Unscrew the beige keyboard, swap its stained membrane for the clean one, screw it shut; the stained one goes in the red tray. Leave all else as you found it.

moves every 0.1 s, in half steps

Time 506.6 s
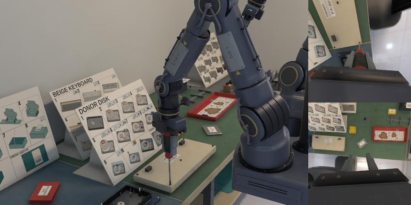C520 R586577650464592516540500591039e660527584 L509651540500600500557500418029e539527509

L501504498502624501500
L500504500501626498500
L500504500501618498500e482508483
L503502499502572501500
L503502499502528501500
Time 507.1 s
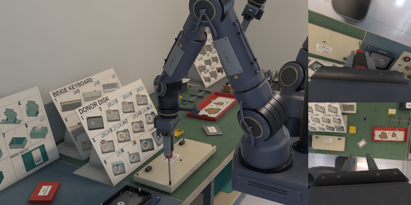C520 R586576650464592516540499591039e660527584 L509651540500600501467501406029e535529503

hold
hold
L503496499
L503492499500494500500
L501492498500452500500
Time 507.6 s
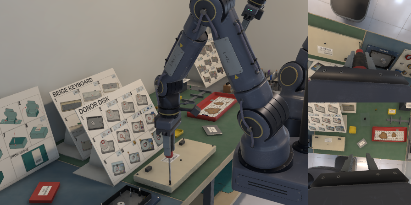C520 R586576650464592516540499591039e660527584 L509651540500600501463501407029e536528502

L501494498500406500500
L501498498500384500500
L501498498499378497500
L502498496499378497500e518494528
L504498497500378500500
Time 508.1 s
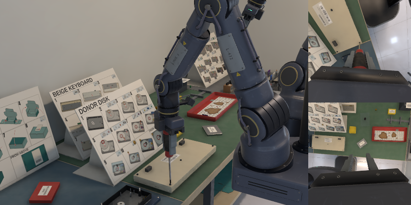C520 R586576650464592516540499591039e660527584 L509650540501600501559500419029e540527507

L503500499500380500500
L503500499498376499500
L503500499498376499500e522496539
L503498499500380500500
L503498499500382500500
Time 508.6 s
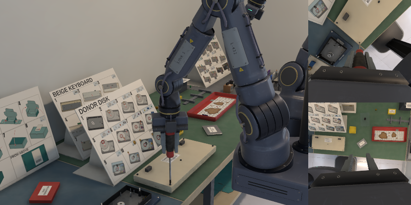C520 R586576650464592516540499591039e660527584 L509650540500600500600500507029e545526516

L503498499501380498500e525500545
L503500499501378498500
L502500501498376499500
L502500501498376499500
L502498501500378500500
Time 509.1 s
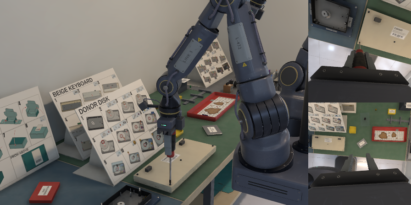C520 R586577650464592516540499591039e660527584 L510650540500600500526500597029e552527529

L503498499500382500500
L501498498500380500500e531520561
L500498500500376500500
L500500500500376500500
L498500499501380498500
